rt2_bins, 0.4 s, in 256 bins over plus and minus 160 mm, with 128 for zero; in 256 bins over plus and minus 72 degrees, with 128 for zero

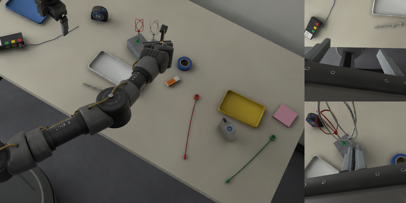R 822 -217 988, 49 58 -65, 77 -64 0, 5. L 537 22 1148, 0 0 -100, 0 -100 0, 110. Camera -27 -823 2407, 40 27 -88, 67 -74 8

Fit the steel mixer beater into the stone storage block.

0 124 145 125 136 121 128 255 128 128 128 128 128 128 0
